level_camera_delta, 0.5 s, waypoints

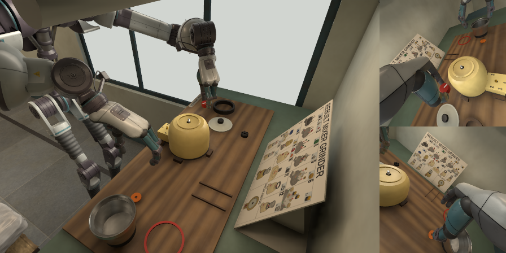R -155 432 429, 0 100 1, 94 0 -33, 85, tips 22 5 153, 34 111 155, 9 110 155. L 61 443 724, 1 100 1, -27 -1 96, 14, tips 22 -36 153, 23 -84 155, 8 -56 79. Base. Camera 629, -1 62 78, 100 2 0

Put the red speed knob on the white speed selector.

R500500500500500500501t500500500i500500500m500500500 L405501483501581502486t501487497i502513496m500500500 B500500500
